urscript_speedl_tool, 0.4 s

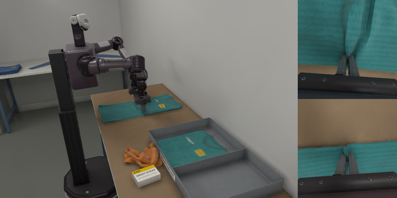R -80 819 1633, 0 100 0, -95 0 -31, 7. L -146 820 1836, 0 100 0, -95 0 -31, 5. Base. Camera 1645, -2 40 92, 100 5 0

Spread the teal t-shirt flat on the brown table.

speedl(in_tool([0.001, -0.036, -0.039, 0.04, -0.01, 0.00]), a=5) # right
rq_move(241) # right
speedl(in_tool([-0.001, -0.037, -0.039, 0.05, 0.00, 0.00]), a=5) # left
rq_move(255) # left
set_base([0.000, 0.000, 0.000])
